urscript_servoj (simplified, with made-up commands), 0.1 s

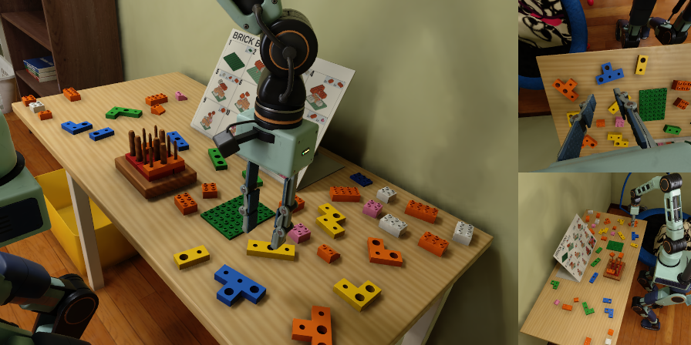R joints 52 25 8 110 -4 46 -53, 342 -324 135, -1 1 -100, -18 98 1, 43. Torso joints 294. Base. Camera -13 -661 539, 60 60 -53, 74 -67 7
servoj([0.9152, 0.4422, 0.1327, 1.9240, -0.0752, 0.7954, -0.9254])
rq_move(175)
set_torso([0.294])
set_base([0.000, 0.000, 0.0000])

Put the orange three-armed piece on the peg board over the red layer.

servoj([1.0016, 0.5418, 0.1517, 1.8166, -0.1090, 0.8068, -1.1442])
